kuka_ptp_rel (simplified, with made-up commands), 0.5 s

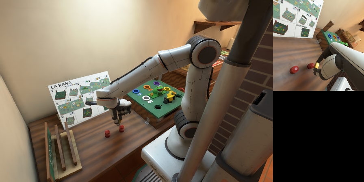R joints -50 0 127 -61 85 92, 385 193 111, -10 -7 -99, 62 -78 -1, 12, tips 21 43 176, 22 88 178, 9 63 89, -14 60 80, -31 60 73. Torso joints 386. Base. Camera -142 527 705, 64 -56 -52, -63 -77 5

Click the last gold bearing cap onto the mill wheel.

PTP_REL {A1 7.55, A2 -2.40, A3 0.23, A4 1.45, A5 9.00, A6 3.83}
GRIP(0.0)
